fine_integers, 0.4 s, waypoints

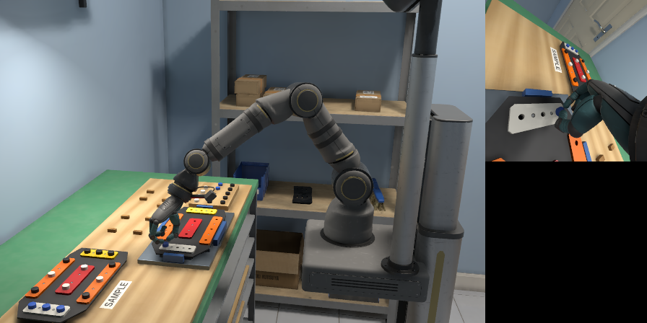R 517 218 52, 0 0 -100, 71 70 0, 1, tips 14 28 90, 15 48 92, 5 37 62. Base. Camera 155 1283 608, 15 -94 -30, -99 -16 1
51740,21788,5166,-12100,-28971,-44,126,1447,2849,9017,1527,4808,9190,540,3662,6200,0,0,0

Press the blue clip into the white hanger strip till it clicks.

51713,21784,4373,-12090,-28969,-56,33,1447,3314,9024,1627,4308,9090,536,3663,6196,2,-15,0
